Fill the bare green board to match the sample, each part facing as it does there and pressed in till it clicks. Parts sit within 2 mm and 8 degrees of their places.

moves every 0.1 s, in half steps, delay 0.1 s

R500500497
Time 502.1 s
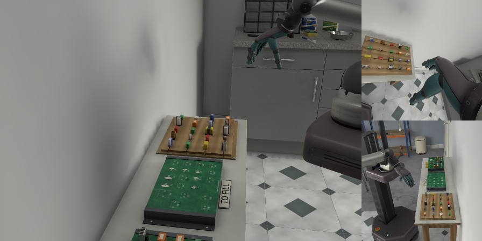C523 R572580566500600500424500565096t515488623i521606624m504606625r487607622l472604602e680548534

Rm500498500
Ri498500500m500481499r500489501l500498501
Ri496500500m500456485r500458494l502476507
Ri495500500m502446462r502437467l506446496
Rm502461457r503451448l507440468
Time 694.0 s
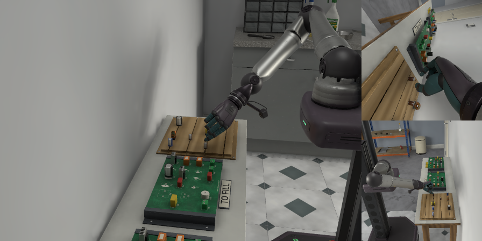C523 R522634531435575512475494403012t515528624i515565625m507543574r490540566l479539560e615542596

R490490502489564474500
R490490502487566475500
R492492501483566477500
R492492501479566476500
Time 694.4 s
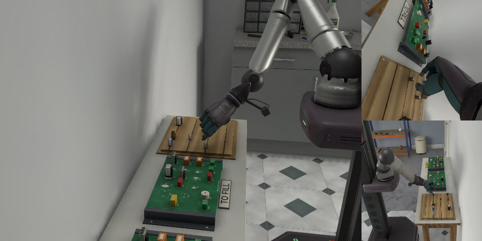C523 R521633531452584525447495415012t515528624i515565625m507543574r490540566l479539560e594517579

R494494501477566477500
R494494501476564480500e463462440
R494496501473564483500
R494496501472564486500
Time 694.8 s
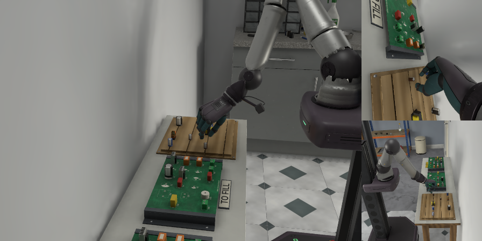C523 R521633531476593528417495444012t515528624i515565625m507543574r490540566l479539560e585508567

R494496502471566489500
R496496502469566489500
R497498503469564494500
R498498505470560496500
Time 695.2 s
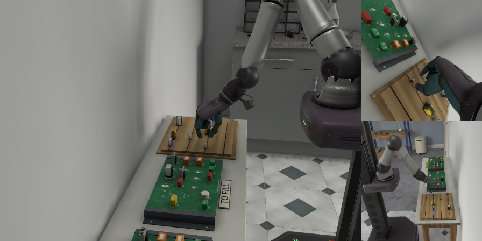C523 R520632531492598518403496478012t515528624i515565625m507543574r490540566l479539560e582506561

R500498504473552499500e500506509
R501498502478542501500
R501502502486530502500
R501508502
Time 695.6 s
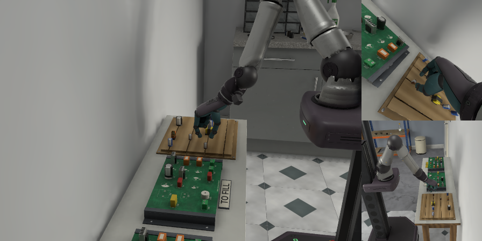C523 R520632531497600504400496509012t515528624i515565625m507543574r490540566l479539560e581506561

R502512499
R502512499
R502510499
R502506499500500500500
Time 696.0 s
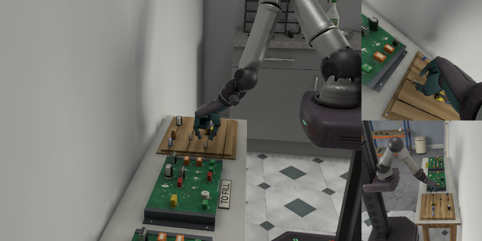C523 R520634531496600501401496517012t515528624i515565625m507543574r490540566l479539560e580508563

R502504499
hold
hold
hold
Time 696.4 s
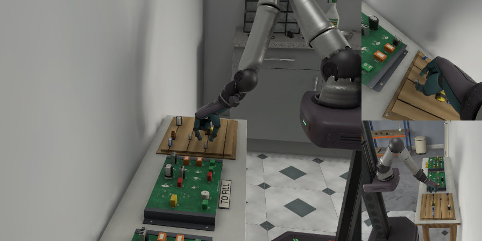C523 R520635531496600501401496517012t515528624i515565625m507543574r490540566l479539560e579509564

R503508501500508500500
R503516503500514500500
R503524503500514500500
R503524501t500504500i500496500
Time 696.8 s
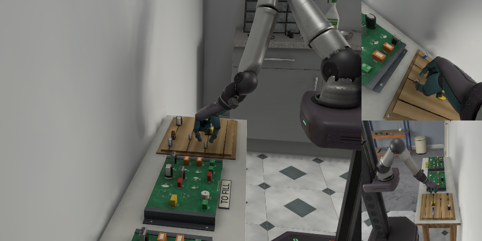C523 R520637532497600501402496521012t515528624i515565625m507543574r490540566l479539560e578510564

R502520499
R502514499t500504500i500496500
Rt500504500i500496500
Ri500496500
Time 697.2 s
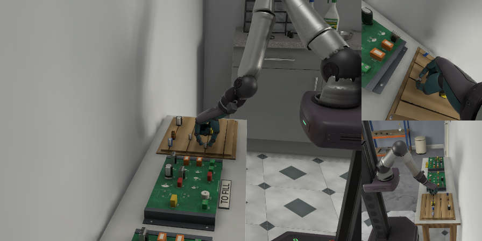C523 R520640532497600501403496524005t515532624i515561625m507543574r490540566l479539560e575514566

Rt500504500i501496500
Rt500499500i500499500
Rt501506498i501495498m499500499r500500499l500500499
Rt501512496i502489496m500500497r500500497l500500497
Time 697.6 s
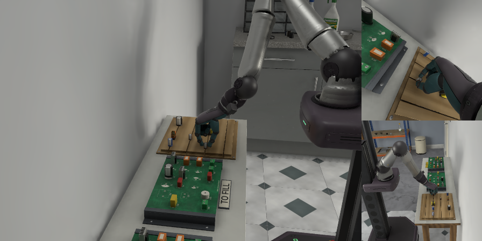C523 R520640532496600501403496524003t515533624i516559626m507543574r490540566l479539560e574515566

R502494499t501516495i502486495l501500497
R502484499m500500497r500500497
R501464497i502486495m500500497r500500497l501501498
R500438496t502509497i502490497m500500497l501500498e543438458
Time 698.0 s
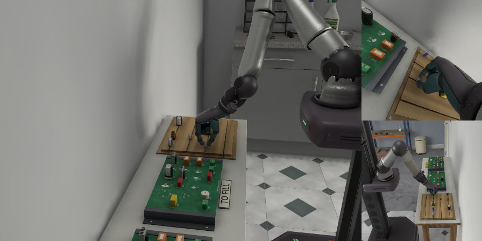C523 R520639532497600501403497524000t515535624i516558625m506544570r490540562l479539557e575514566

R497428473t501505498i501495498m500500497r500500497l500500498
R490436437500498500500m500500497l500500498
R484456402500496500500m500500497r500501498l500501498
R479476381500494500500e453488431
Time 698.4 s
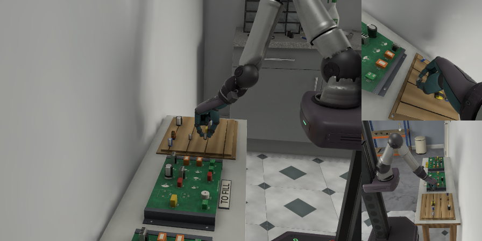C523 R519629526496600501403496523002t515534624i516558625m507544567r490540559l479540554e580504557

R477488372500494500500e437506440
R477496371499494503500t501506499m500501499r499501499l500501499
R478502374
R481510380499494503500
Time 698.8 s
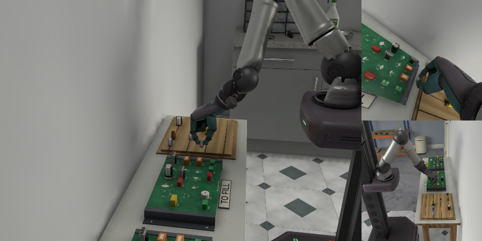C523 R515627506496600501402496520002t515534624i516558625m507544565r490541558l478541552e571503547

R484518398
R491528428
R494530457500498500500
R498528481
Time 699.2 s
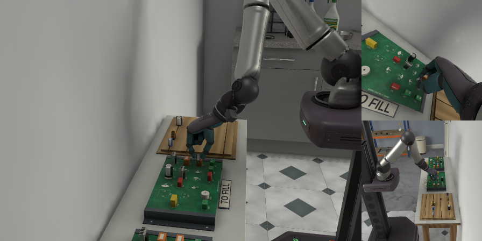C523 R512630490495600501402495518002t515534624i516558625m507545564r490542557l478541552e560508538

R499520494
R502516499
R503510501
R501508502
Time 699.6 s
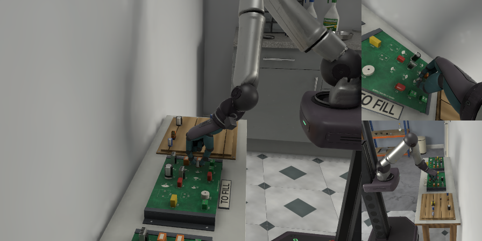C523 R511634489495600501402495518002t515534624i516558625m507545564r490542557l478541552e555512537

hold
hold
hold
R503498501
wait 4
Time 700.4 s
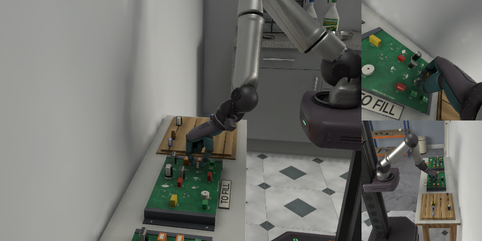C523 R511635489495600501402495518002t515534624i516558625m507545564r490542557l478541552e554513537

R503498503
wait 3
R501502502502502499500e494506502
R501506502
R501508502504502498500
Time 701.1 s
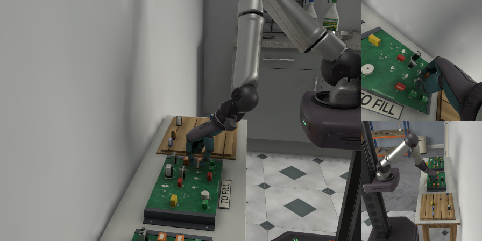C523 R512635489496600501402496518002t515534624i516558625m507545564r490542557l478541552e554513537

R503510501
R503510501
R503510501
R503510501
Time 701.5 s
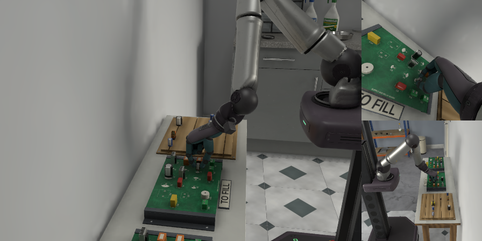C523 R512636489496600502402496519002t515534624i516558625m507545564r490542557l478541552e553515537

R503510501t502508497i501494498r500501499
R503510501t502510497i501492498m500500499l500500499
Rt502511497i501490497r500501499
Rt502511496i502488496
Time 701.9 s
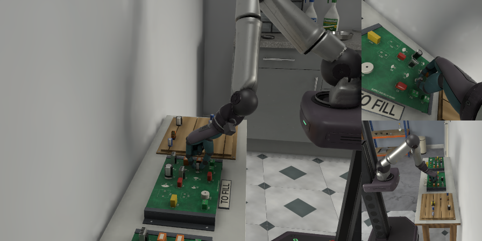C523 R512637489496600503402496518001t516536623i516558625m507545564r490542557l478541552e552516537

R503506501t502512496i502486495m500500499
Rt502513496
hold
R503502501
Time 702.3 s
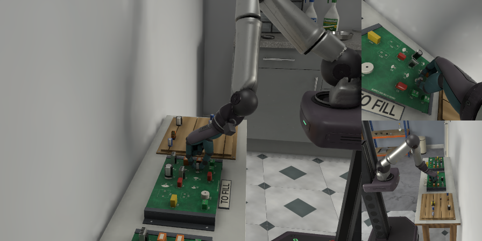C523 R511637489496600503402496518000t516536623i516558625m507545563r490543556l478541551e552516537

R503498501
R503494501
R504492500
R504490500
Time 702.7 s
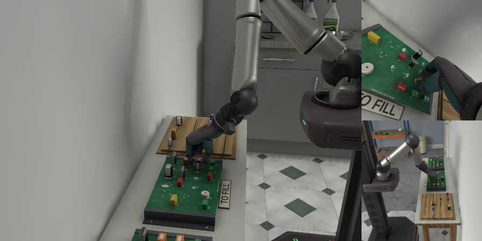C523 R512637489496600503402496519001t516536624i516558625m507545563r490543556l478541551e552515537

Rt501509497i501491497r500501499
Rt501505499i501495499
Rr500500501
Ri501494498m500500501
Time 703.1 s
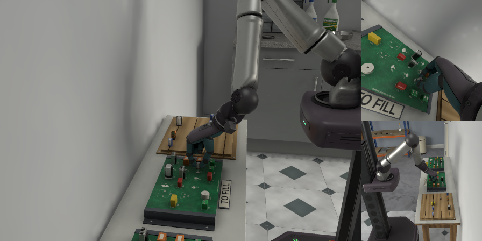C523 R512636489496600503402496518001t516535624i516558625m507545563r490543556l478541551e553514537

Rl501500501
hold
hold
R500500500
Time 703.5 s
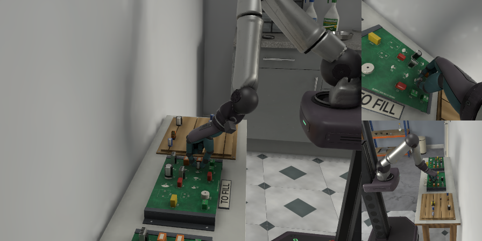C523 R512636489496600503402496518002t516535624i516558625m507545564r490543557l478541552e553514537

R500502500
R500504500
R500506500
R501506502
R503506501
